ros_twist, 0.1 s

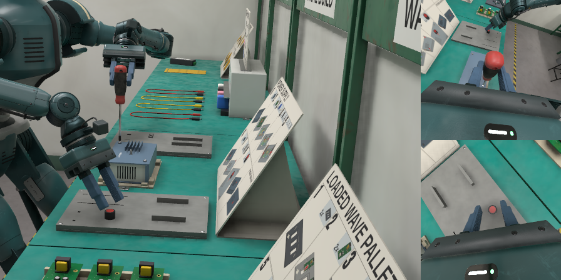R 525 -379 55, 57 -8 -82, -14 -99 0, 42. L 359 -14 229, 30 -79 -53, -94 -35 0, 33. Base. Camera 1060 -1383 508, -30 92 -27, 94 32 5

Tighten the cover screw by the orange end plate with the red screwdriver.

right_twist: {linear: {x: 0.000, y: 0.000, z: 0.000}, angular: {x: 0.00, y: 0.00, z: 0.00}}
right_gripper: {position: 0.042}
left_twist: {linear: {x: 0.000, y: 0.000, z: -0.018}, angular: {x: 0.00, y: 0.00, z: 0.00}}
left_gripper: {position: 0.000}
cmd_vel: {linear: {x: 0.000, y: 0.000}, angular: {z: 0.00}}
